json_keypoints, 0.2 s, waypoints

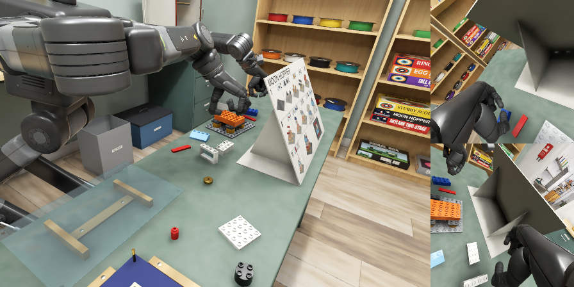R 532 -101 897, 1 -1 -100, 98 20 0, 24, tips 17 19 106, 16 74 108, 6 43 74, -10 40 66, -22 39 59. L 662 224 854, 0 0 -100, -88 -48 0, 1, tips 18 -34 107, 18 -56 108, 6 -44 74, -10 -40 66, -21 -39 60. Base. Camera 492 -760 1173, 1 87 -49, 100 3 8
{"right": {"points": [531.2, -100.2, 1017.0, 510.1, -105.4, 896.9, 553.7, -96.4, 897.1], "thumb": [16.6, 19.2, 106.3], "index": [16.4, 74.3, 107.8], "middle": [6.3, 43.1, 73.9], "ring": [-9.8, 40.5, 66.1], "little": [-21.6, 39.0, 59.1]}, "left": {"points": [662.1, 223.3, 974.4, 652.7, 218.6, 854.4, 670.8, 228.6, 854.4], "thumb": [17.5, -34.1, 106.9], "index": [18.5, -56.0, 108.4], "middle": [6.2, -43.7, 73.9], "ring": [-9.8, -40.1, 65.9], "little": [-21.2, -39.0, 59.7]}, "base": [0.0, 0.0, 0.000]}

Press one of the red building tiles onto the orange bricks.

{"right": {"points": [531.3, -100.2, 1016.7, 510.3, -105.5, 896.6, 553.8, -96.6, 896.8], "thumb": [16.1, 19.0, 106.6], "index": [16.1, 74.5, 107.8], "middle": [6.3, 42.8, 73.2], "ring": [-9.9, 40.6, 66.1], "little": [-21.0, 39.2, 58.4]}, "left": {"points": [655.5, 224.5, 974.3, 645.4, 222.3, 854.3, 665.0, 226.3, 854.2], "thumb": [17.6, -37.1, 105.9], "index": [19.5, -51.5, 107.4], "middle": [6.2, -43.8, 74.1], "little": [-20.9, -39.0, 59.8]}}
